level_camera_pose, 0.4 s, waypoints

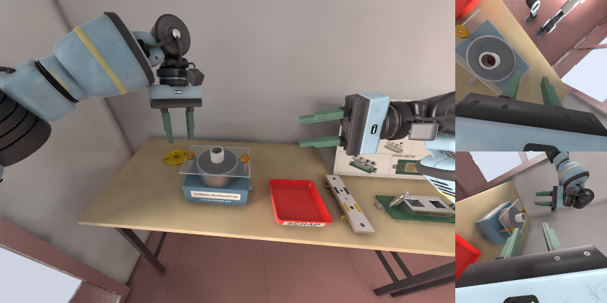R 168 171 282, -94 28 20, -25 -96 15, 44. L -121 215 330, 1 95 -32, -84 -17 -52, 42. Base. Head 2 39. Camera 467, 0 63 78, 100 0 0
R542543320406528520475404515044 L470554332501595468416483448042 B500500500 E500500

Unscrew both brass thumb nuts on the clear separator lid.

R523545332418556509459431560042 L471563342497600492401495484042
